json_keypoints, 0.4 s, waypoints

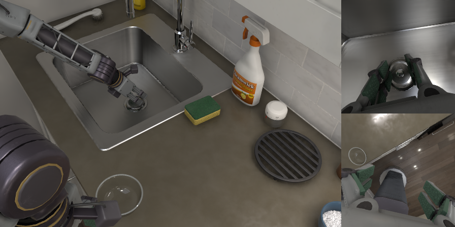R 506 41 1227, 0 0 -100, 0 -100 0, 112. L 368 830 779, 32 43 -84, 82 -57 2, 44. Camera 685 -127 1737, -13 67 -73, 98 19 0
{"right": {"points": [506.4, 40.9, 1347.4, 506.1, 106.7, 1227.3, 506.1, -25.2, 1227.5]}, "left": {"points": [329.4, 778.4, 880.2, 394.1, 811.8, 779.6, 341.7, 848.4, 778.4]}}

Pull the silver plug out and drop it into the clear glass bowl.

{"right": {"points": [506.3, 40.6, 1347.4, 506.2, 106.5, 1227.4, 506.1, -25.4, 1227.5]}, "left": {"points": [338.2, 791.5, 941.7, 395.1, 813.9, 833.6, 342.6, 850.3, 832.5]}}
